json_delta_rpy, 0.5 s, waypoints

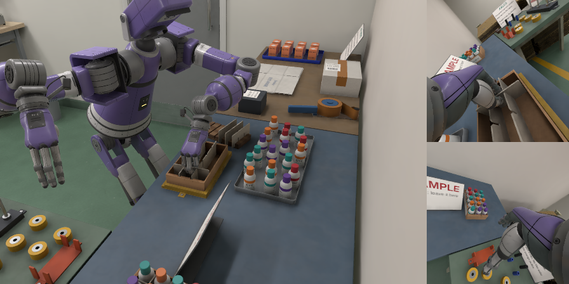R 330 -540 274, 0 0 -100, 86 -50 0, 96, tips 15 -12 123, 21 106 124, 4 106 125, -13 107 122. L 402 -147 53, 4 -6 -100, -27 96 -7, 0, tips 16 -40 124, 24 -52 125, 4 -52 125, -10 -43 56. Base. Camera 1017 -839 741, -51 68 -53, 81 59 -2

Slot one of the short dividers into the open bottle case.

{"right": {"position": {"x": 0.1, "y": -0.1, "z": -0.1}}, "left": {"position": {"x": 0.0, "y": 0.0, "z": -2.2}, "rotation": {"roll": 0.1, "pitch": 0.0, "yaw": 0.0}, "grip": 0.04, "thumb": {"thumb_x": -0.2, "thumb_y": 3.8, "thumb_z": -0.4}, "index": {"index_x": 0.1, "index_y": -3.9, "index_z": 0.0}, "middle": {"middle_x": -0.9, "middle_y": -3.8, "middle_z": 0.0}, "ring": {"ring_x": 0.0, "ring_y": -0.1, "ring_z": 0.0}}, "base": {"forward": 0.0, "left": -0.1, "turn_left": 0.0}}
